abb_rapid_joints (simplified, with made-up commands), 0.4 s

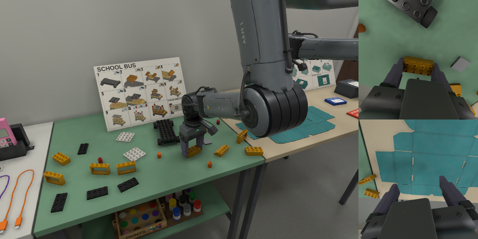R joints -42 9 -9 133 60 -91 -48, 170 -290 949, 0 0 -100, 0 -100 0, 94. L joints -30 4 -18 102 18 -71 0, 214 169 799, 0 0 -100, -1 -100 0, 62. Torso joints 616. Base. Camera -282 600 1332, 69 -51 -51, -60 -80 0
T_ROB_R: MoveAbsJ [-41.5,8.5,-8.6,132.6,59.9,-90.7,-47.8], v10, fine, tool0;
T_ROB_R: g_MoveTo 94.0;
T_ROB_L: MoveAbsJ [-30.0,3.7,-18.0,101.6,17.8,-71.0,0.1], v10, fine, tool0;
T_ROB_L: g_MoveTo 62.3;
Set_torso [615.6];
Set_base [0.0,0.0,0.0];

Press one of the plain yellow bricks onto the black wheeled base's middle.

T_ROB_L: MoveAbsJ [-30.3,5.0,-19.3,105.7,20.5,-74.4,1.3], v60, fine, tool0;
T_ROB_L: g_MoveTo 53.0;
